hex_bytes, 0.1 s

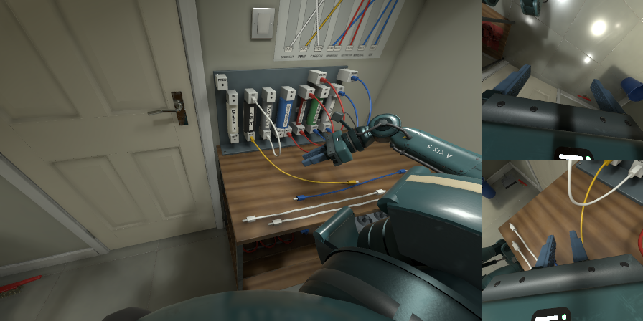R 218 326 424, -71 66 24, 33 0 94, 27. L -466 250 -72, 0 100 0, -83 0 -55, 110. Base. Head -34 38. Camera 460, 0 61 79, 100 0 0

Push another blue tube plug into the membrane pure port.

71D7878018A57FF765C21800800800800800800000800800800800800
